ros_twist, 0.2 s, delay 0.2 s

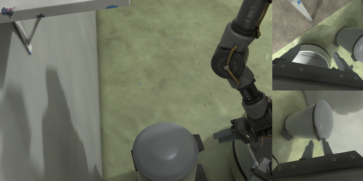R 274 -254 402, 51 -67 -54, 33 -43 84, 29. L 386 -22 506, 0 0 -100, 0 -100 0, 110. Camera 875 -9 1586, -40 -43 -81, -63 77 -9

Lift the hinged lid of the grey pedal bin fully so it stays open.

right_twist: {linear: {x: 0.014, y: -0.021, z: -0.025}, angular: {x: 0.00, y: 0.00, z: 0.00}}
right_gripper: {position: 0.029}
left_twist: {linear: {x: 0.000, y: 0.000, z: 0.000}, angular: {x: 0.00, y: 0.00, z: 0.00}}
left_gripper: {position: 0.110}
